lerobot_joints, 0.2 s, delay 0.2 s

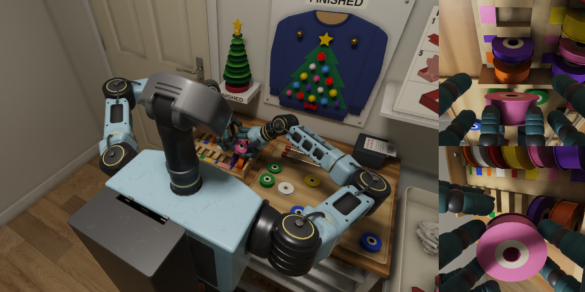R joints 78 29 -80 97 -78 55 -31, 466 76 126, -2 71 -71, 1 -71 -71, 42, tips 19 -29 130, 19 29 131, -19 29 131, -19 -29 131. L joints 110 49 -108 106 -64 66 52, 464 109 138, 1 -40 -92, 100 3 0, 66, tips 19 41 131, 19 -42 131, -19 -41 131, -19 41 131. Torso joints 636. Base. Camera -216 -259 802, 63 40 -66, 51 -86 -4
{"right_j1.pos": 78.3, "right_j2.pos": 29.5, "right_j3.pos": -79.7, "right_j4.pos": 97.1, "right_j5.pos": -78.3, "right_j6.pos": 55.3, "right_j7.pos": -30.7, "right_grip.pos": 37, "right_thumb_x.pos": 19.1, "right_thumb_y.pos": -28.9, "right_thumb_z.pos": 130.1, "right_index_x.pos": 18.6, "right_index_y.pos": 29.0, "right_index_z.pos": 130.7, "right_middle_x.pos": -18.6, "right_middle_y.pos": 29.2, "right_middle_z.pos": 130.8, "right_ring_x.pos": -18.6, "right_ring_y.pos": -29.4, "right_ring_z.pos": 130.9, "left_j1.pos": 110.3, "left_j2.pos": 49.2, "left_j3.pos": -107.5, "left_j4.pos": 106.3, "left_j5.pos": -63.9, "left_j6.pos": 65.6, "left_j7.pos": 52.4, "left_grip.pos": 59, "left_thumb_x.pos": 18.6, "left_thumb_y.pos": 40.8, "left_thumb_z.pos": 131.1, "left_index_x.pos": 18.6, "left_index_y.pos": -41.6, "left_index_z.pos": 131.4, "left_middle_x.pos": -18.6, "left_middle_y.pos": -41.0, "left_middle_z.pos": 131.1, "left_ring_x.pos": -18.6, "left_ring_y.pos": 40.9, "left_ring_z.pos": 131.0, "t1.pos": 635.5, "forward.pos": 0.0, "left.pos": 0.0, "turn_left.pos": 0.0}

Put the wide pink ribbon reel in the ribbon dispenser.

{"right_j1.pos": 78.4, "right_j2.pos": 29.5, "right_j3.pos": -79.7, "right_j4.pos": 97.1, "right_j5.pos": -78.3, "right_j6.pos": 55.4, "right_j7.pos": -30.7, "right_grip.pos": 24, "right_thumb_x.pos": 18.6, "right_thumb_y.pos": -16.2, "right_thumb_z.pos": 126.6, "right_index_x.pos": 18.6, "right_index_y.pos": 7.4, "right_index_z.pos": 124.0, "right_middle_x.pos": -18.6, "right_middle_y.pos": 7.7, "right_middle_z.pos": 124.1, "right_ring_x.pos": -18.6, "right_ring_y.pos": -7.3, "right_ring_z.pos": 124.1, "left_j1.pos": 109.3, "left_j2.pos": 48.0, "left_j3.pos": -109.6, "left_j4.pos": 106.5, "left_j5.pos": -65.0, "left_j6.pos": 62.4, "left_j7.pos": 52.7, "left_grip.pos": 46, "left_thumb_x.pos": 18.6, "left_thumb_y.pos": 32.9, "left_thumb_z.pos": 131.1, "left_index_x.pos": 18.6, "left_index_y.pos": -31.8, "left_index_z.pos": 131.5, "left_middle_x.pos": -18.6, "left_middle_y.pos": -32.2, "left_middle_z.pos": 131.1, "left_ring_x.pos": -18.6, "left_ring_y.pos": 32.1, "left_ring_z.pos": 131.0, "t1.pos": 635.1, "forward.pos": -0.1, "left.pos": -0.2, "turn_left.pos": 0.0}
